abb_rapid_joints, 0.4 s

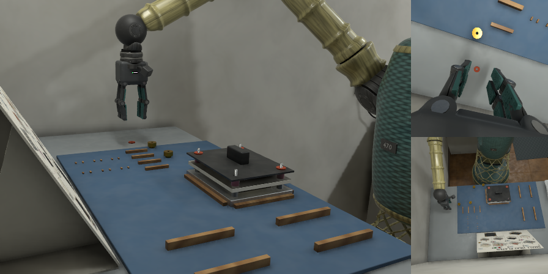R joints 141 18 12 84 -25 -61 -91, 839 -315 96, 0 0 -100, 98 20 0, 45. Torso joints 421. Base. Camera 990 931 342, -28 -93 -24, -96 28 3
MoveAbsJ [141.2,18.5,11.7,84.2,-24.8,-61.1,-91.2], vmax, fine, tool0;
g_MoveTo 45.3;
Set_torso [420.6];
Set_base [0.0,0.0,0.0];

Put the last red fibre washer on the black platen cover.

MoveAbsJ [139.3,18.6,11.2,85.6,-25.4,-58.0,-90.8], vmax, fine, tool0;
g_MoveTo 27.2;
Set_base [0.1,0.0,0.0];
